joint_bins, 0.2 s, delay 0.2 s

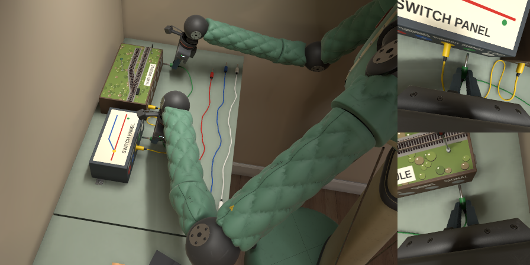R joints 22 13 -29 95 16 -89 11, 795 -89 48, 32 7 -94, 33 -94 4, 13. L joints 36 53 -66 113 -143 73 -101, 668 275 49, 31 1 -95, 33 -94 10, 13. Torso joints 945. Camera 211 1047 1174, 23 -60 -77, -89 -46 8

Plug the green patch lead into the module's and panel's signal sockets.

129 127 128 126 128 128 128 1 127 127 131 126 129 129 125 1 128
